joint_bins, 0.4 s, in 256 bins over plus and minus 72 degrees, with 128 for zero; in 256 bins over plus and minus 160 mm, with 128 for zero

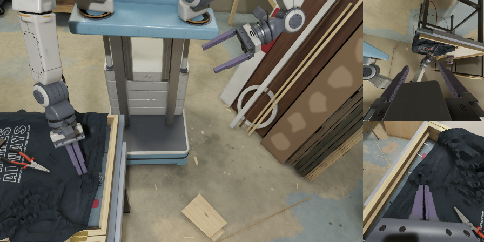R joints 8 56 105 118 18 33, 808 -193 22, 47 22 -86, 41 -91 0, 3. L joints 41 26 126 52 79 38, 582 194 275, 17 -88 -45, 94 28 -20, 80. Torso joints 809. Camera 1173 7 702, -63 13 -77, 9 99 10

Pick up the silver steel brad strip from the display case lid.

130 124 129 115 127 140 15 128 128 128 128 128 128 255 128
